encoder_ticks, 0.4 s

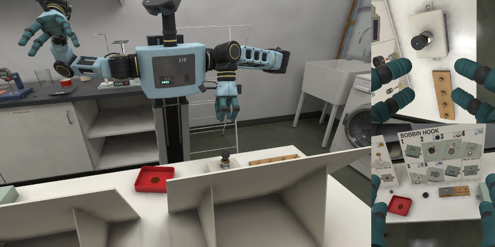R joints 97 120 -34 129 -66 81 -62, 316 -404 445, 86 1 -51, -7 -99 -14, 112, tips 19 -66 131, 19 66 131, -19 66 131, -19 -66 131. L joints 91 40 -77 113 -99 91 -122, 476 93 181, 29 -10 -95, -93 22 -31, 39, tips 19 28 112, 19 -28 112, -19 -27 112, -19 28 112. Torso joints 676. Base. Camera 1021 -173 485, -87 20 -46, 25 97 -4
3148,3412,1667,3513,1295,2972,1344,112,19,-66,131,19,66,131,-19,66,131,-19,-66,131,3078,2504,1175,3329,922,3088,659,39,19,28,112,19,-28,112,-19,-27,112,-19,28,112,676,0,0,2048

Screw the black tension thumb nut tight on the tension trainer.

3148,3412,1667,3514,1294,2972,1344,112,19,-66,131,19,66,131,-19,66,131,-19,-66,131,3079,2505,1177,3331,925,3091,664,39,19,28,112,19,-28,112,-19,-28,112,-19,28,112,676,0,0,2048
